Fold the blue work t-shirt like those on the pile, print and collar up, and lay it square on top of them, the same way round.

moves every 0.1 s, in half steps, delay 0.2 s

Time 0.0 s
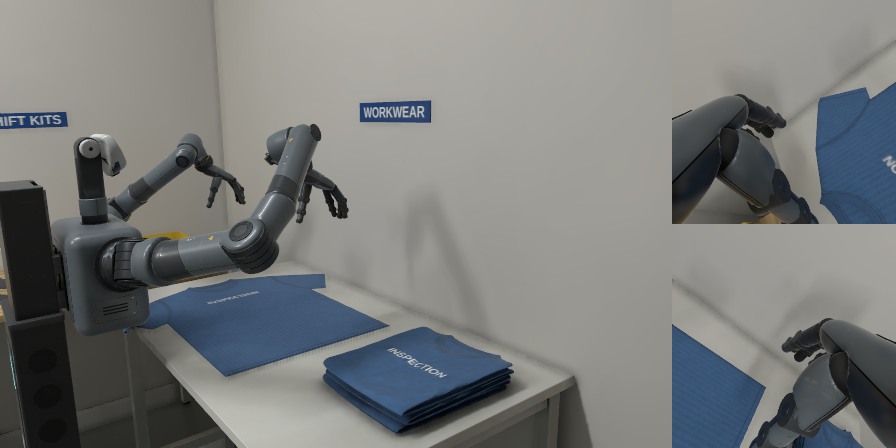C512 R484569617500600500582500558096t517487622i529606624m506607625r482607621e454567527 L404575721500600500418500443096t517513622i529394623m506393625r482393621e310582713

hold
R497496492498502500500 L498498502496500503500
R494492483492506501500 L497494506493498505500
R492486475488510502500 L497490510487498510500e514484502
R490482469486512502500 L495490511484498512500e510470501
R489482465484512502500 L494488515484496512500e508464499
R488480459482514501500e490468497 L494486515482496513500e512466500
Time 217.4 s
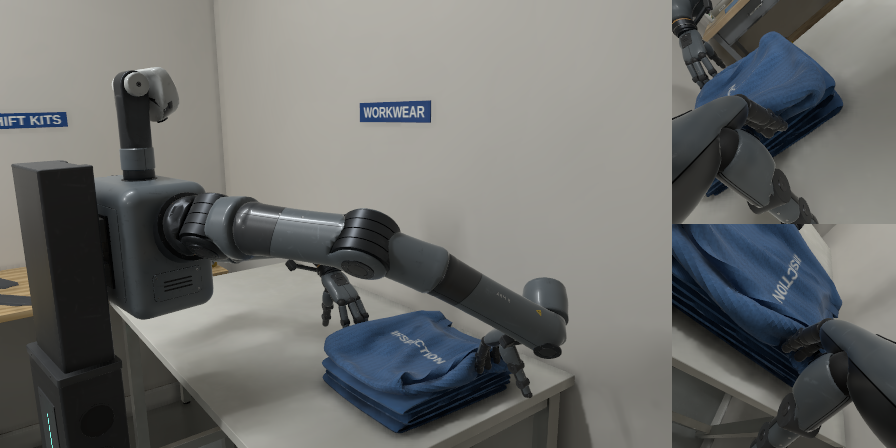C512 R578631509514599510456497590096t517487622i529605623m506607625r482607621e508552462 L498631572500600500443500582096t517513622i529398625m506393625r482393621e403592626

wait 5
Rm500500499
hold
hold
Ri500499500
Rm500500501
hold
hold
hold
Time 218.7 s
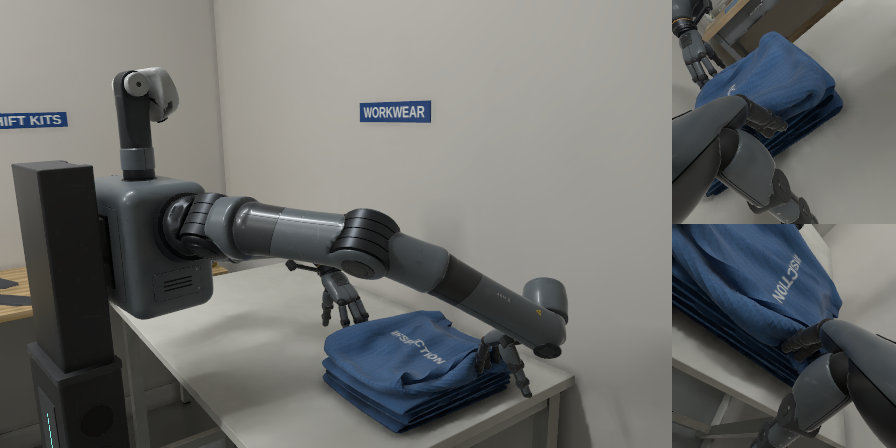C512 R578631509514599510456497590096t517487622i529605623m506607625r482607621e508552463 L498631572500600500443500582096t517513622i529398625m506393625r482393621e403592626

Ri500499500
hold
Ri500500501
hold
Ri500501500
hold
hold
Ri500501500
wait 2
Rm500501500
hold
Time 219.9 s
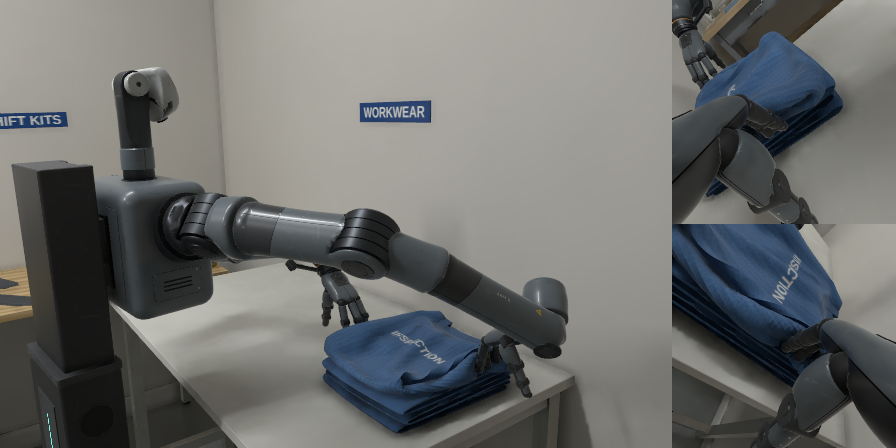C512 R578631509514599510456497590096t517487622i529606623m506607625r482607621e508552463 L498631572500600500443500582096t517513622i529398625m506393625r482393621e403592626

hold
Rm500500499
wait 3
Rm500500501
hold
hold
R502500498 L497500505
R505500491 L493500509
R508500487 L490498514
R512498484 L488496518
R513490480 L488492518
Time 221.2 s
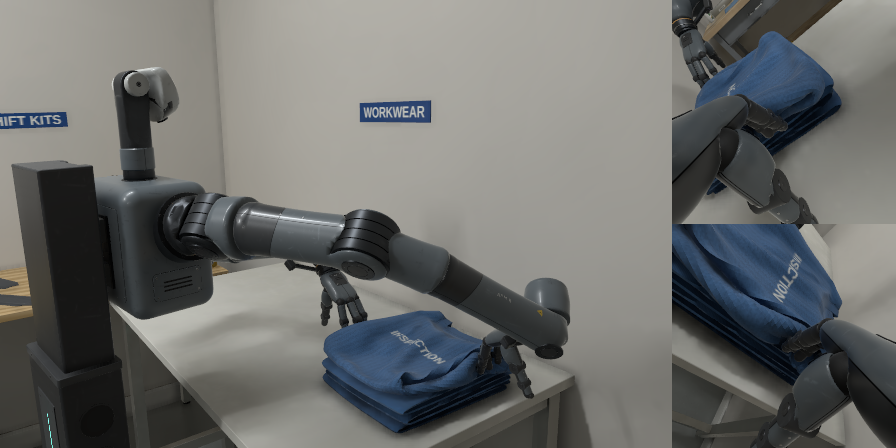C512 R579631507514599510455497589096t517487622i529606623m506607625r482607621e509552463 L496630573500600500443500582096t517513622i529398625m506393625r482393621e401592627

R513482478 L488484518
R508462487500498498500 L493464521
R504442497500496498500 L499444520
R501430506498496498500 L507434519500498500500
R501430510498494500500 L509436521
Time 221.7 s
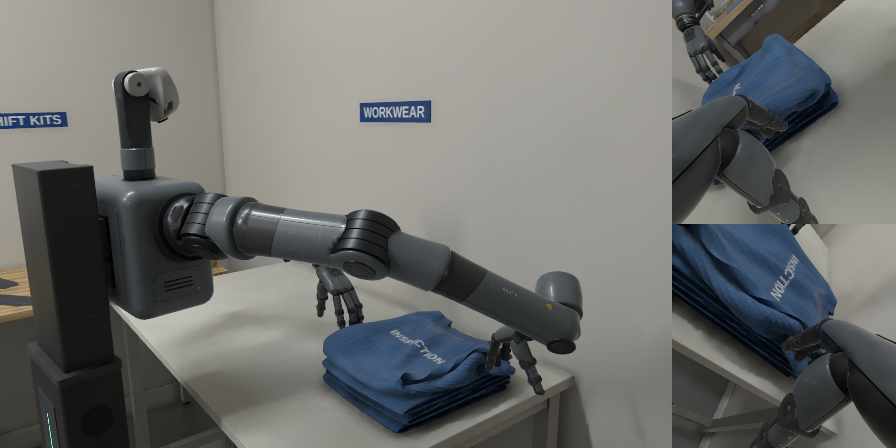C512 R582624503515598510454497589096t517487622i529606623m506607625r482607621e509550463 L495623578500600500443500582096t517513622i529398625m506393625r482393621e399589630

R502432514498494500500 L513438520500496500500
R504436516498494500500 L515440522
R502438516498494500500 L519444522
R502440518500494500500 L521444521500498500500
R501442524498492500500 L523446521500496500500
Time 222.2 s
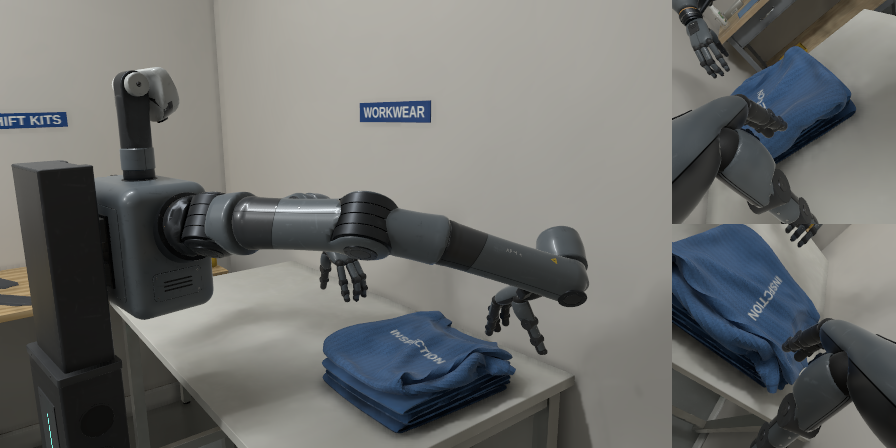C512 R582606507515599509449500586096t517487622i529606623m506607625r482607621e509543463 L498607584500600500441500581096t517513622i529398625m506393625r482393621e403582633

R500446530498492500500 L527448522500496500500
R499444538498492502500 L532448526500496500500
R498446545498490502500 L534450528
R499448551498490500500 L538452529500498500500
R499450553498492500500 L541452531500496500500
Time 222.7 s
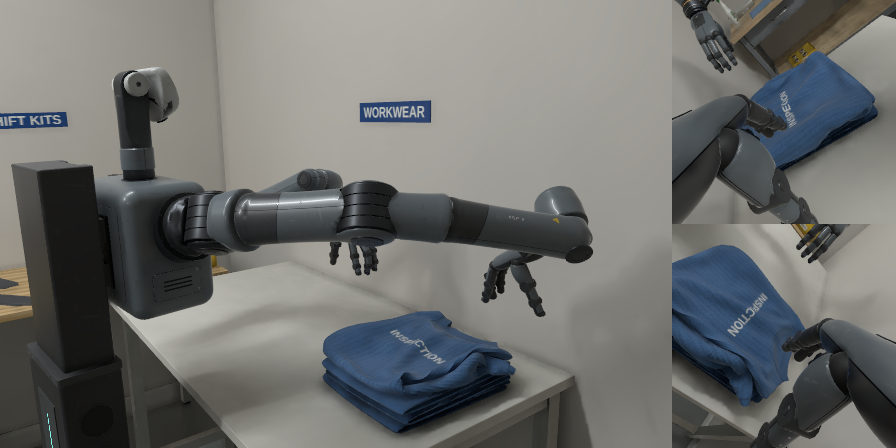C512 R582591515513599509443500582096t517487622i529606623m506607625r482607621e511540469 L506593590500600500439500579096t517513622i529398625m506393625r482393621e411573632

R498452557498492502500 L543454532
R496454559498492502500 L543458532500498498500
R498470543498494500500 L531472522500498498500
R498488516 L511490509
L502498500
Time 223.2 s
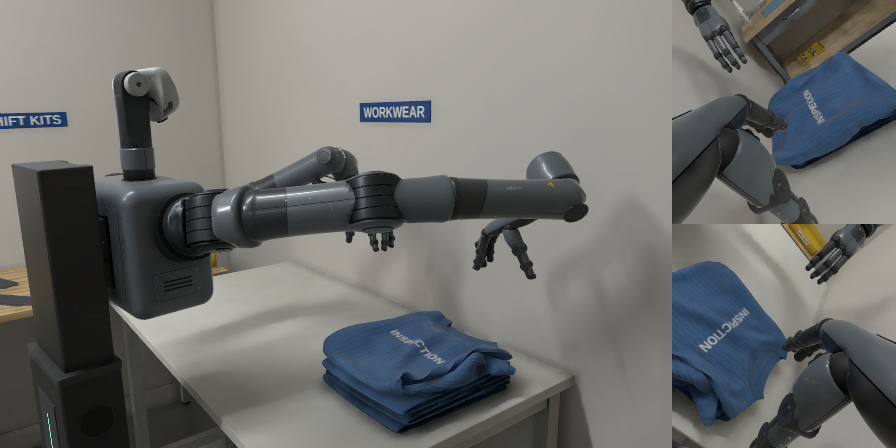C512 R581580529512599508437501577096t517487622i529606623m506607625r482607621e514538480 L516582598500600499437500578096t517513622i529398625m506393625r482393621e419564629

R499498496
hold
hold
hold
L498500502
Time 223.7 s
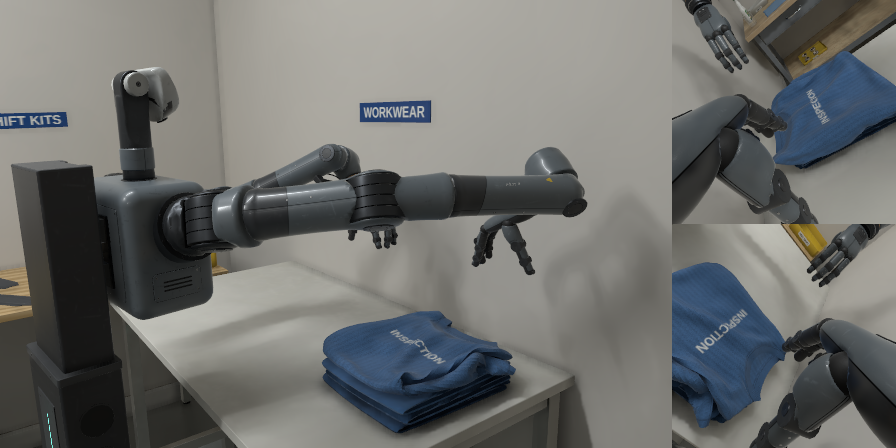C512 R581579529512599508437502577096t517487622i529606623m506607625r482607621e514538480 L517582598500600500437500578096t517513622i529398625m506393625r482393621e420563629

hold
L498500502
L499500504
hold
hold
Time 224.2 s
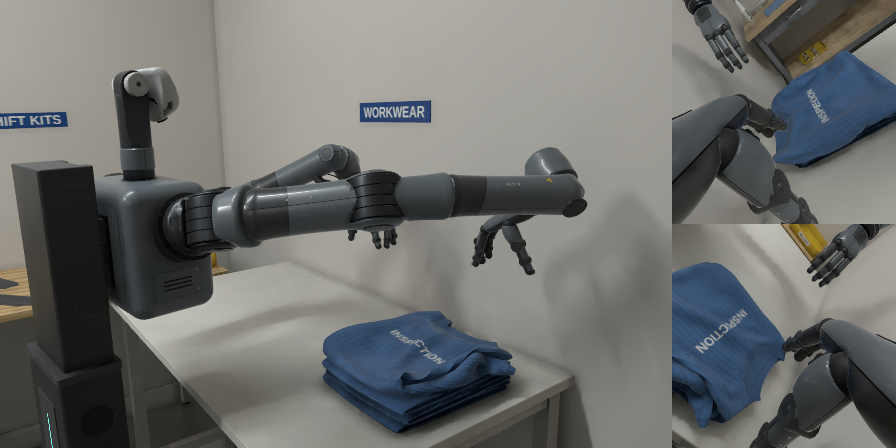C512 R581579529512599508437501577096t517487622i529606623m506607625r482607621e514538480 L516582598500600500437500578096t517513622i529398625m506393625r482393621e419563629

hold
R502516500496502501500 L494502456502500502500
R504534501492506499500 L490504415502502502500
R504542499490506499500 L492508396502504502500e510506486
R504542497488506500500 L492512398502504502500
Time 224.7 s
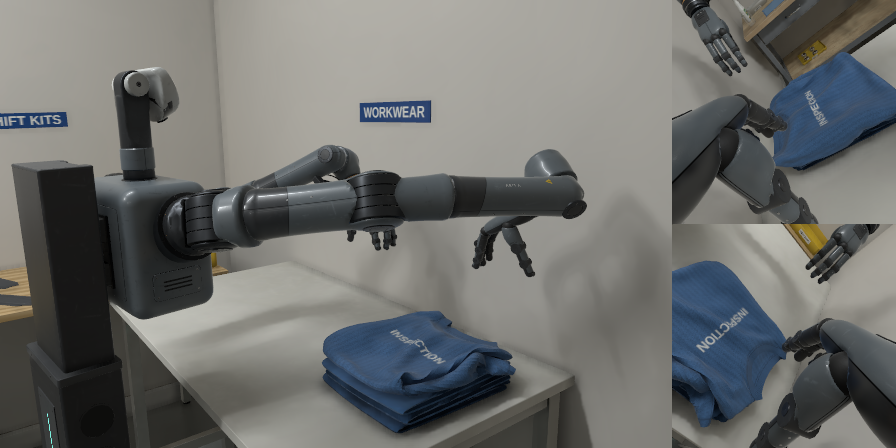C512 R582583529512599505438504578096t517487622i529606623m506607625r482607621e514539481 L515582590499600501437499578096t517513622i529398625m506393625r482393621e420565628

R504542499488506500500 L491518404502504502500
R502540502490506499500 L492522410502504502500
R502540502490506499500 L493526418502502502500
R502542502490506499500 L493528420502502502500
R502540502490506499500 L493532424502502502500
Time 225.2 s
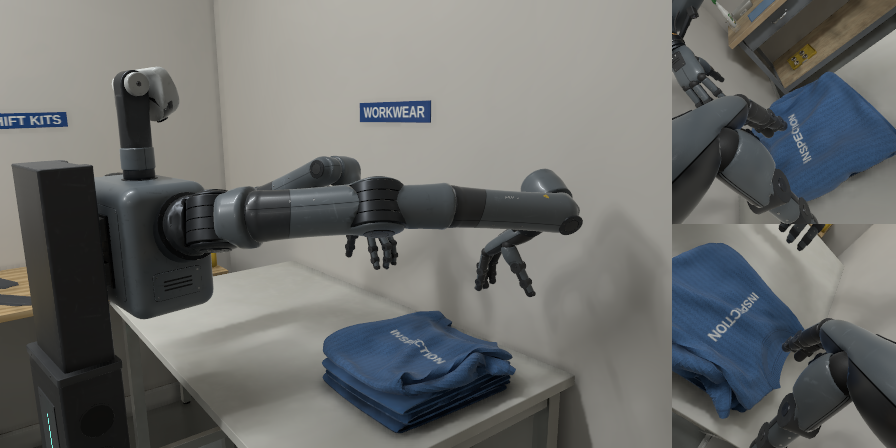C512 R583594529512599494443512581096t517487622i529606623m506607625r482607621e515541482 L513587565498600504440496580096t517513622i529398625m506393625r482393621e425567622

R502540502490506499500 L494534428502504502500
R500540502490506499500e501504510 L495536432502504502500
R500540502492506499500 L495538436502504502500
R500540500494502499500 L496540442
R500542500 L497542446502502502500
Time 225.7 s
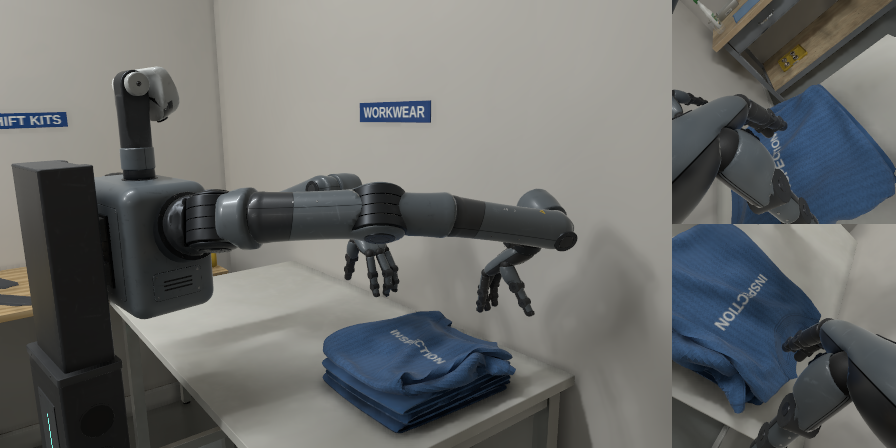C512 R583605529511598484447520583096t517487622i529606623m506607625r482607621e515544485 L511597546496600506442493581096t517513622i529398625m506393625r482393621e429570614

R500542500 L497546448
R500540498 L497550452500502502500
R500540498 L498560458
R500540500 L498570460
R498542500 L499580464
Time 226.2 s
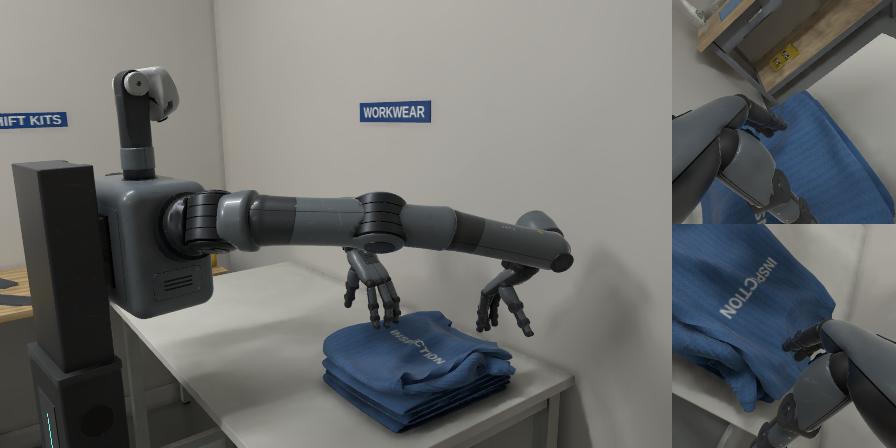C512 R583616528512598483447521583096t517487622i529606623m506607625r482607621e516549487 L511610533494600508444491582096t517513622i529398625m506393625r482393621e432574606

R498536502 L498578472e500516484
R500522502 L498548484e501502496
R500508502 L499516496
hold
hold
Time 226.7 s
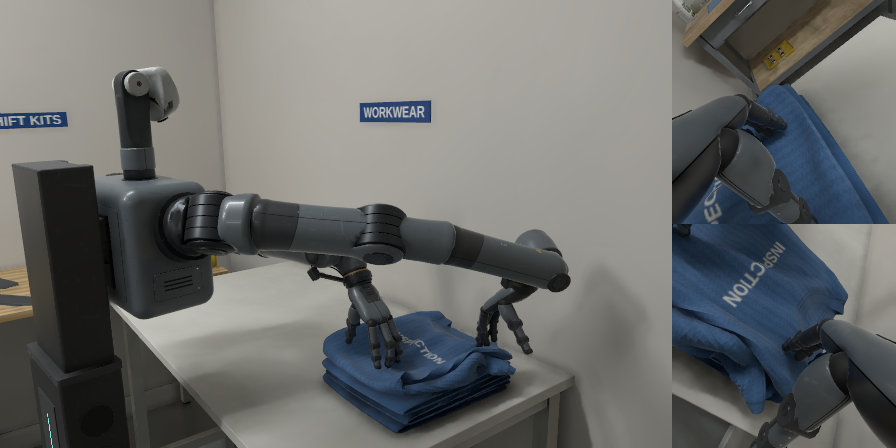C512 R583624529512598483447521583096t517487622i529606623m506607625r482607621e516554489 L511625527494600507444491582096t517513622i529398625m506393625r482393621e432578602

hold
hold
R500498498 L502500498
R499498496
hold
hold
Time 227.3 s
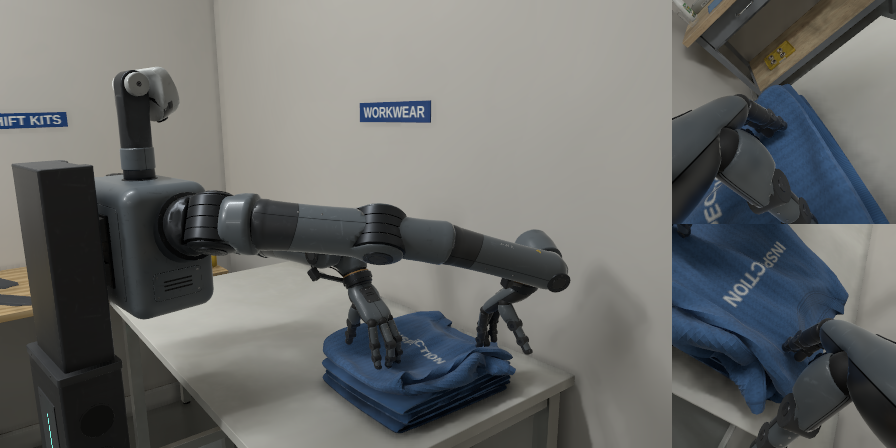C512 R583624529512598483447521583096t517487622i529606623m506607625r482607621e516554488 L511625527495600507444491582096t517513622i529398625m506393625r482393621e432578602

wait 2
R500500500
R500502500
R500504500 L500502500
L500504500
R500502500 L500504500
R500504500 L498504500
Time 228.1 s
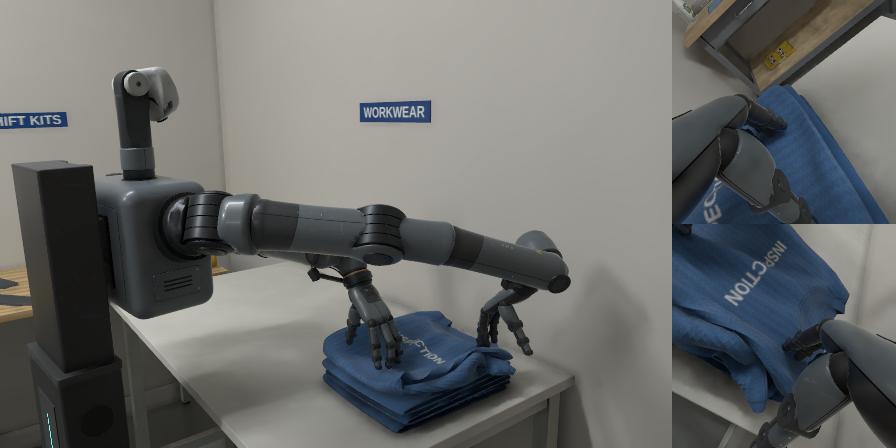C512 R583624528512598483448521583096t517487622i529606623m506607625r482607621e515554489 L511625527495600507444491582096t517513622i529398625m506393625r482393621e432578602

hold
R500502502 L500502500
R500502502 L500502500
R500504500 L498504500
R500504498 L498504502
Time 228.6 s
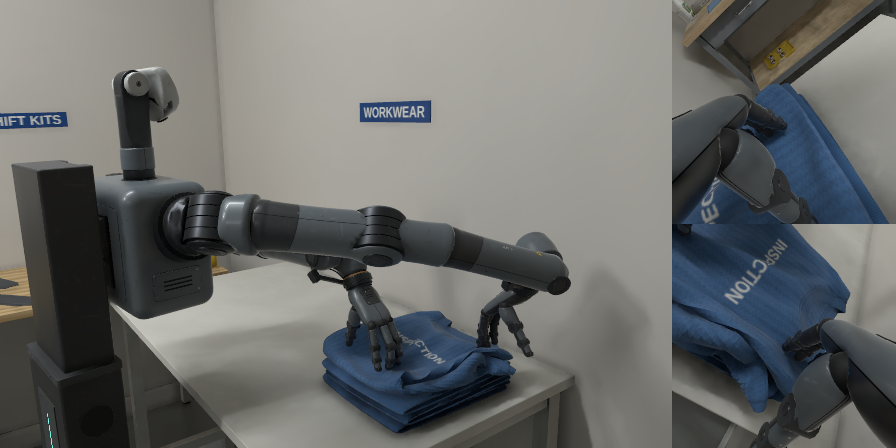C512 R583625528512598483447521583096t517487622i529606623m506607625r482607621e515555489 L511626527495600507444491582096t517513622i529398625m506393625r482393621e432578602

L500504502
R500502500
R500504500 L500502498
L500504500
R500502500 L498504500
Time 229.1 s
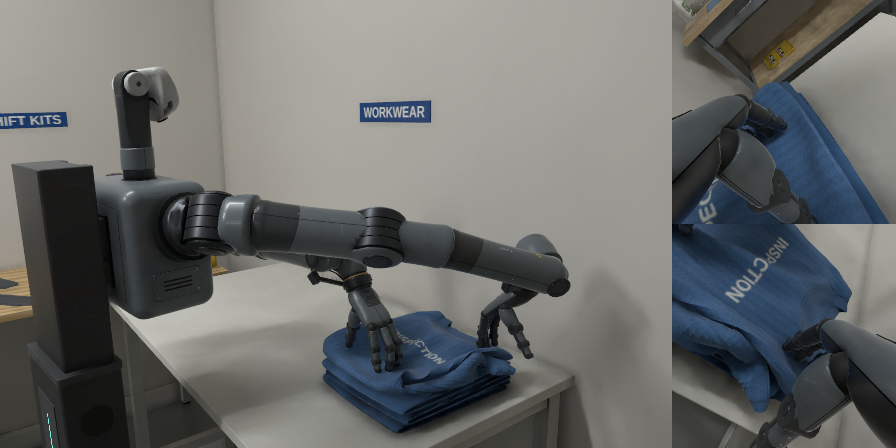C512 R583626528512598483447521583096t517487622i529606623m506607625r482607621e515556489 L511627527495600507444491582096t517513622i529398625m506393625r482393621e432579602

R500502500 L498502500
hold
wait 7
Ri500499500
hold
hold
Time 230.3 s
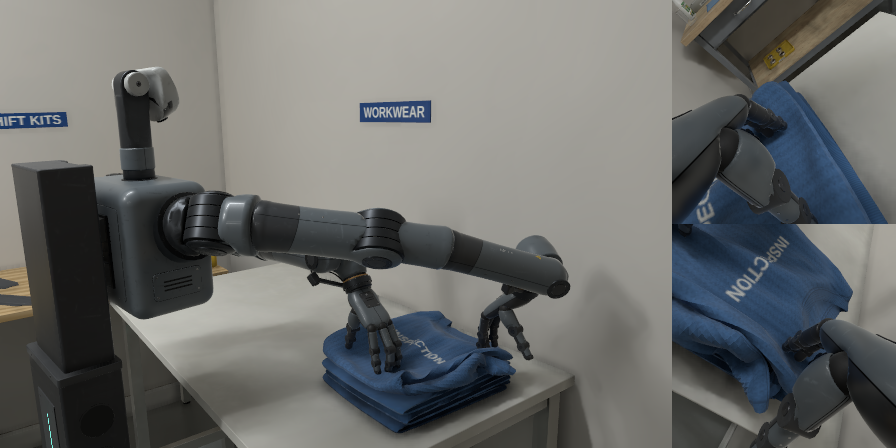C512 R583627528512598483447521583096t517487622i529606623m506607625r482607621e515556490 L511628527495600507444491582096t517513622i529398625m506393625r482393621e432579602

hold
R502500498
hold
hold
hold
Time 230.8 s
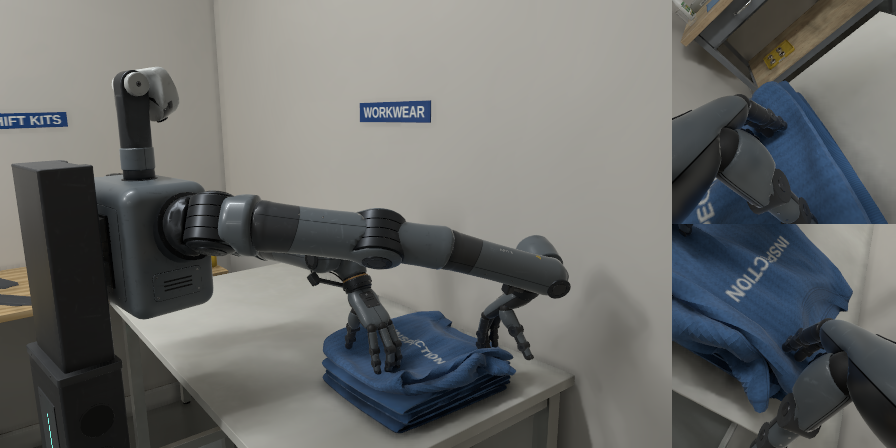C512 R584627528512598483448521583096t517487622i529606623m506607625r482607621e515556490 L511628527495600507444491582096t517513622i529398625m506393625r482393621e432579602

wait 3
Ri500498500 L500502500
R500502498i500497501
R500504498i500496501 L500504500
Ri499495502 L500504500
R500504500i499494502 L500504500
Ri499494502 L500504500
hold
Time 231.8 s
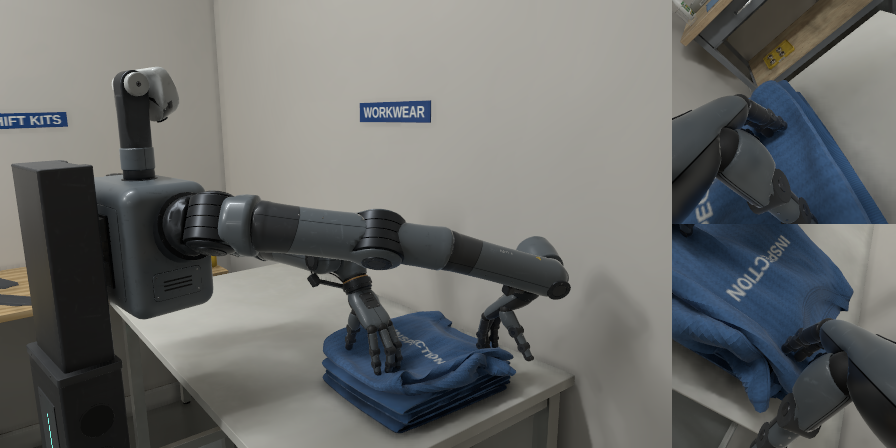C512 R584627528512598483448520583096t517487622i529603624m506607625r482607621e515557490 L511628527495600507444491582096t517513622i529398625m506393625r482393621e432579602

R502504498i499495501
L500502500m500501499
L500504500
hold
Ri500496501
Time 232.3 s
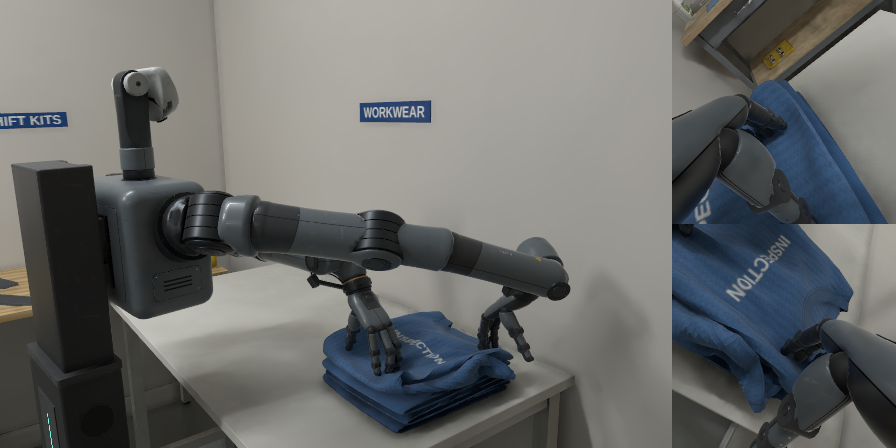C512 R584627528511598483448520583096t517487622i528600625m506607625r482607621e515557490 L511629527495600507444491582096t517513622i529398625m506393624r482393621e431580602

hold
Ri500495501 L500502500m500501501
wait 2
Ri500495501
hold
Ri499495501
R501504494m500500499 L501502496m500502501
R503504492i499495501 L503504492
R502502488 L503504490
R502502486i499495501m500501500 L502502488
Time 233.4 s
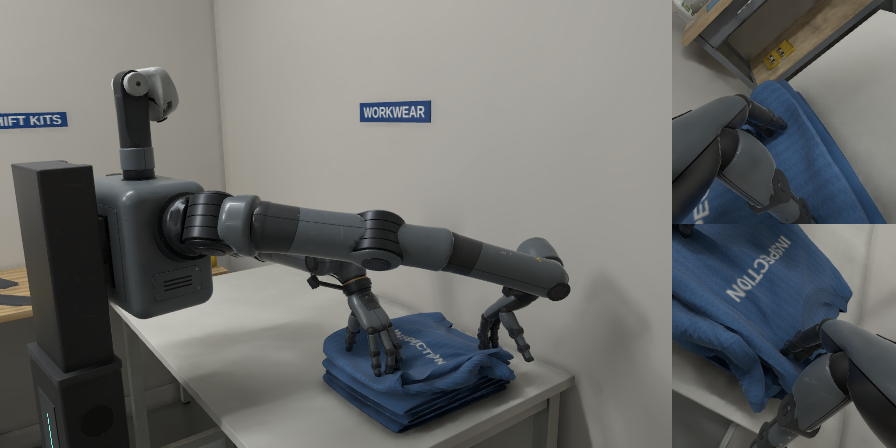C512 R584627527511598483448520583096t517487622i528598625m506606624r482607621e515557490 L511629526495600507444492582096t517513622i529398625m506394625r482393621e432580601

R504502485 L504504485m500498500
R504502485 L504504483
R504502485 L504504483m500496500
R504502485 L504504483m500494499
R502502488 L504502485
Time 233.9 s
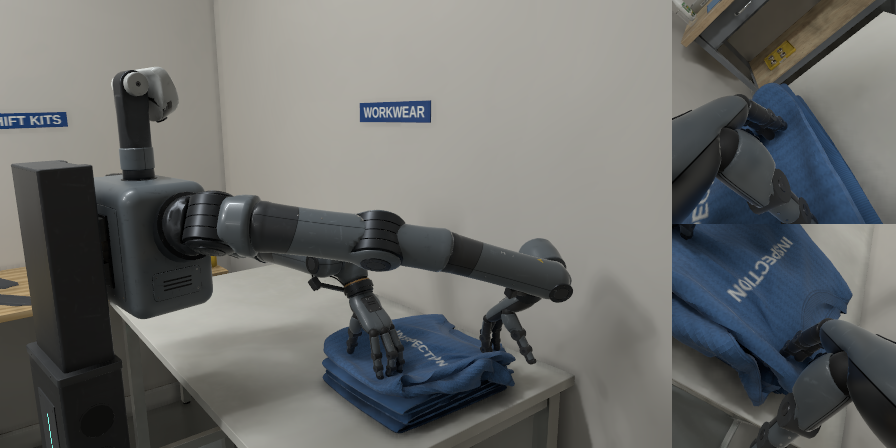C512 R584627524511598483448520583096t517487622i528596626m506607624r482607621e515557488 L512629523495600507443492582096t517513622i529398625m506397625r482393621e433579599

R503502490 L503504490m500493499
R503502494 L501504492m500493499
R501502496 L501502494m500493499
Rm500500501 Lm500493499
hold
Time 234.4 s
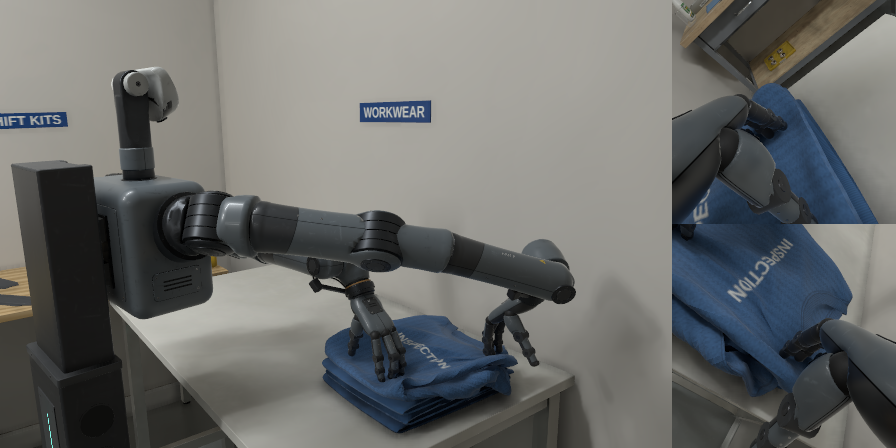C512 R584627522512598483448520583096t517487622i528596626m506607624r482607621e515557487 L512629521495600507443492582096t517513622i529398625m506394625r482393621e433579597

Ri500498500 Lm500495499
R502502500
Ri500498501
Ri500499500m500501499
Lm500497500
Ri500499500
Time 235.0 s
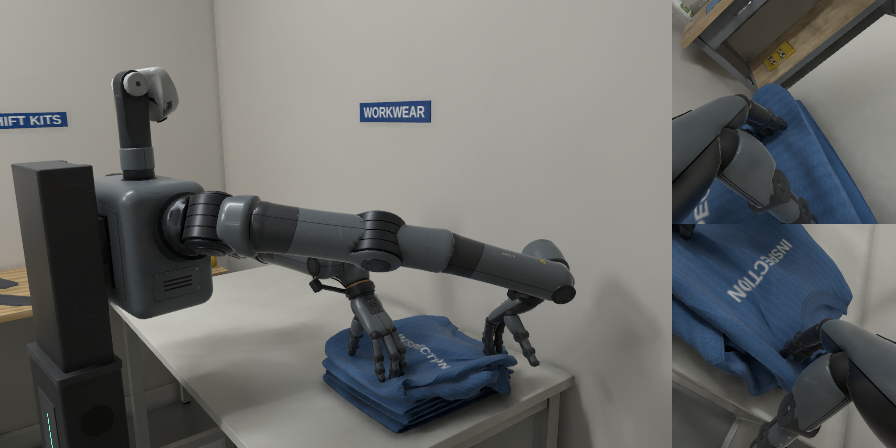C512 R584627522512598483448520583096t517487622i528596626m506607625r482607621e515557487 L512629521495600507444492582096t517513622i529398625m506392624r482393621e433579597

Ri500499500
Lm500497500
Lm500498500
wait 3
R500496500i500498501 L500498498
R500490500 L500490498e507480505
R502478498 L500476500m500499500e512464512
R503466494 L501462504e513454518
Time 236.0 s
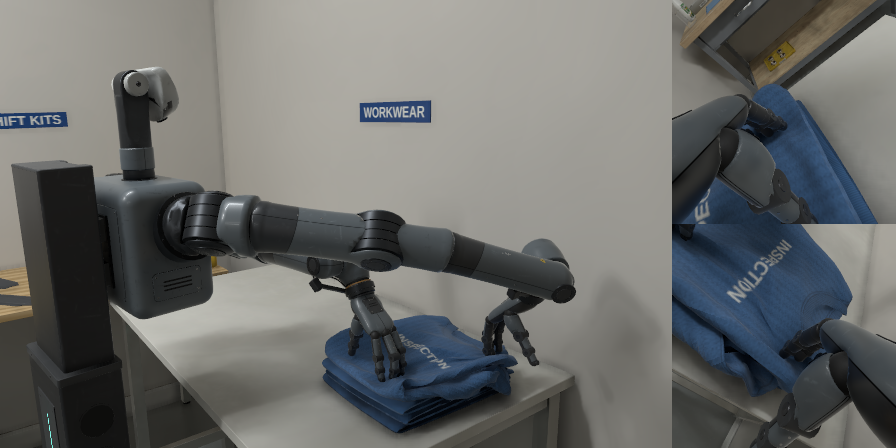C512 R584626522512598483448521583096t517487622i528595626m506607624r482607621e515556487 L512628521495600507444491582096t517513622i529398625m506391625r482393621e434578597

R505458477504502497500i501507499 L497450508m500502500e511450523
R507456461507504495500i501511497 L496440515e506458525
R507462451509504493500i501510497 L494444529500498498500
R507474451509504495500 L492454542498498498500m500501500
R508488453507502495500 L493460551496498499500
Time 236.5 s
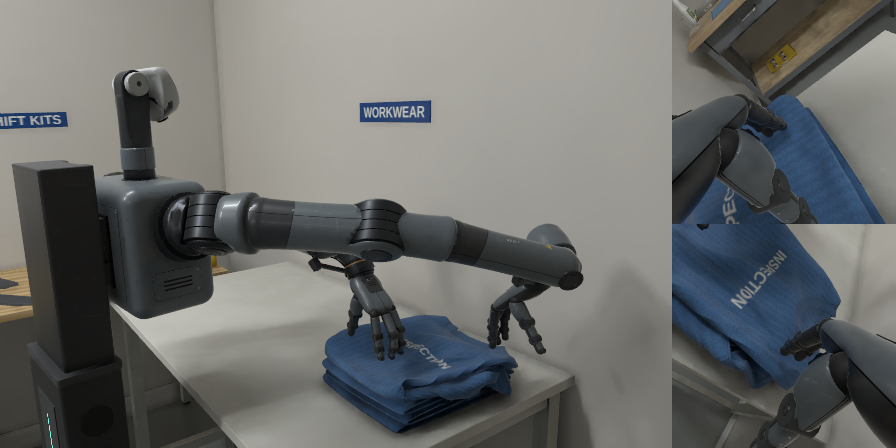C512 R586616515515598487450519584096t517487622i529604624m506607624r482607621e514549478 L511616525496600507443491582096t517512622i529398625m506392625r482393621e435567604

R508502453504502497500i500501500 L493462553496500499500
R507516449 L493464553498500498500
R507528447 L493464551498498498500
R504536453 L495466551498498498500
R503542461 L495466553498498498500e478504529
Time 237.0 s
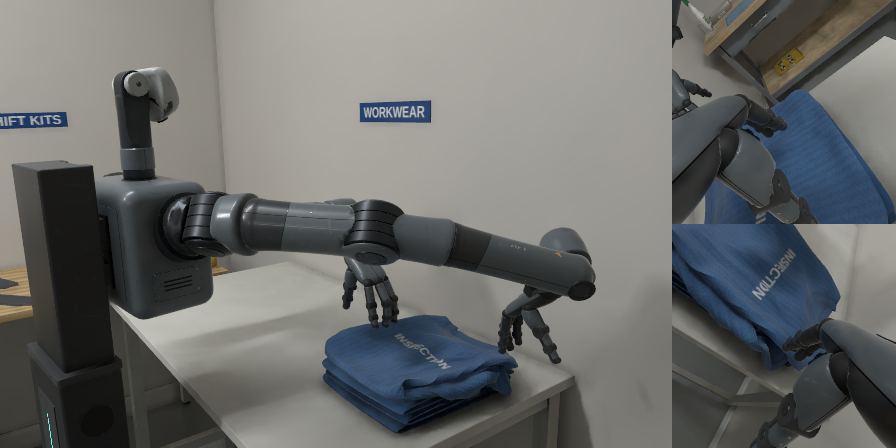C512 R588618502517598490452517586096t517487622i529606623m506607624r482607621e513551473 L510606538497600504442495581096t517512622i529398625m506393625r482393621e430565616

R500544474 L495470553498500498500e478504527
R498548484 L496472557498500498500
R497552492 L498472555498498498500
R495556497 L498474555498498498500
R494546501 L498476555498498500500
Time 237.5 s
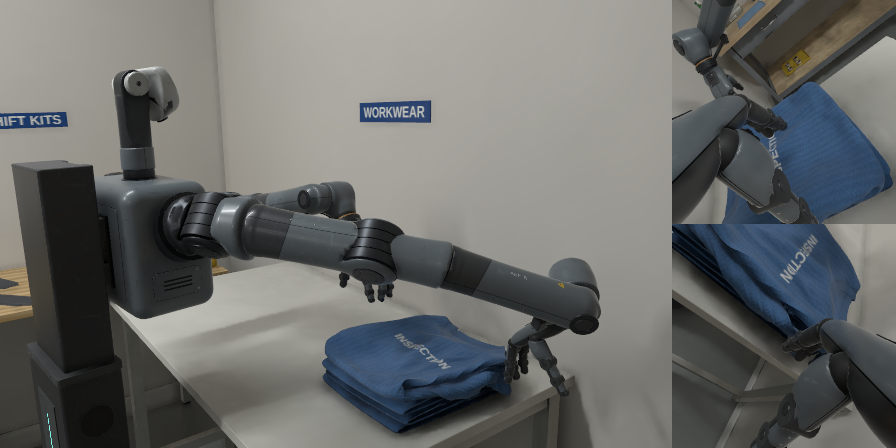C512 R588630495516598490452517586096t517487622i529606623m506607624r482607621e512560475 L509597553500600502441499581096t517512622i529398625m506393625r482393621e424565624

R493534505 L500476557
R491518511 L500476555500496500500
R488508516 L500478557
R486502518 L500478559500496500500
R486500518 L500478559
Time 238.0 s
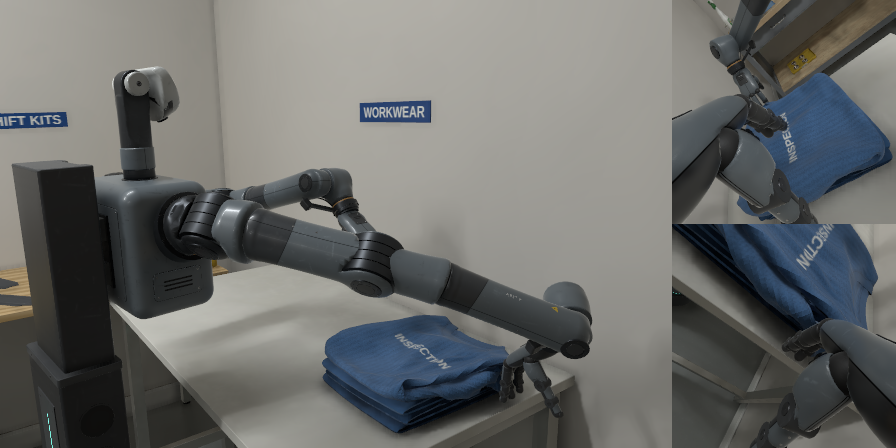C512 R586639497517598490452517586096t517487622i529606623m506607624r482607621e512562474 L509591567500600500439500579096t517512622i529398625m506393625r482393621e418563630

R486498518 L502480558500498500500
R488494518 L504482560500496500500
R490492516 L505482562
R492488513 L505484562502498500500
R492486513 L505484564502496500500
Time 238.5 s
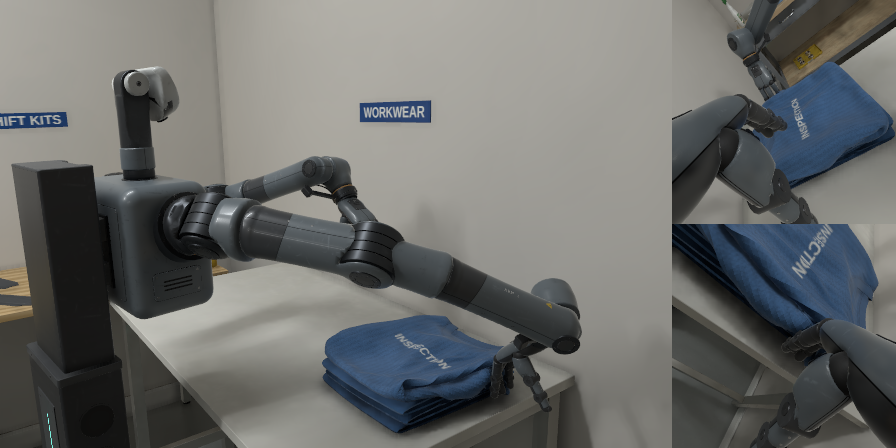C512 R583638502517598490452517586096t517487622i529606623m506607624r482607621e511557470 L510586583500600500437500578096t517512622i529398625m506393625r482393621e415561634

R493484509 L504486558
R495484507 L503492536500498500500
R495482507
R493482509 L500500500
R493482511
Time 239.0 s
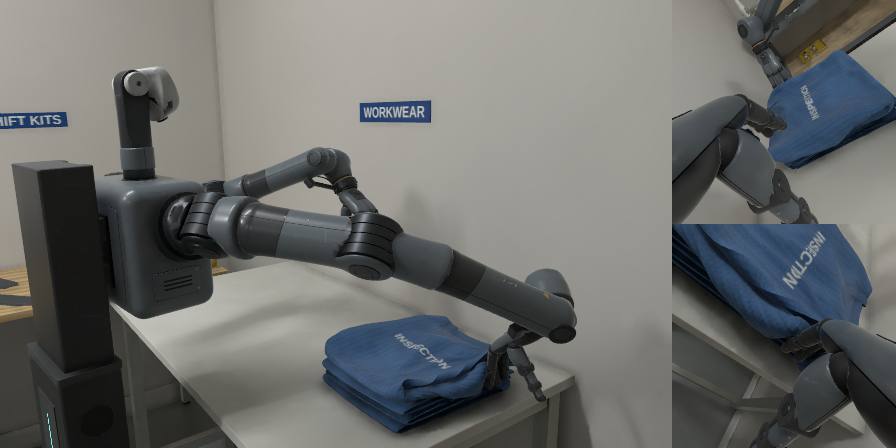C512 R581634504517598490452517586096t517487622i529606624m506607624r482607621e511553468 L511583595500600500435500576096t517512622i529398625m506393625r482393621e413559635

R493484511
R491488511
R491490511
R491494511
R492496513
